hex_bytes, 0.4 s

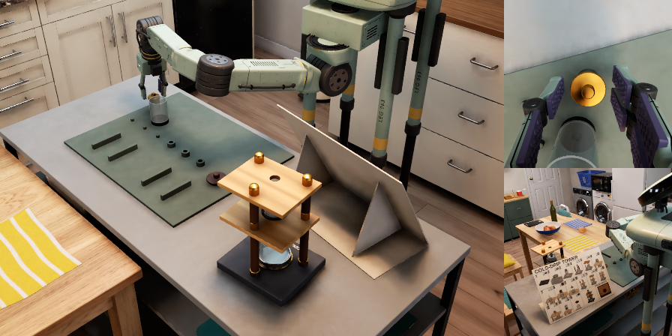R -339 953 1768, -10 98 19, 88 0 48, 52. Base. Camera 1828, -1 58 81, 100 1 0

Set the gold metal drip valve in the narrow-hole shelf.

7FF7FE8237FE7F2801BE1800800800
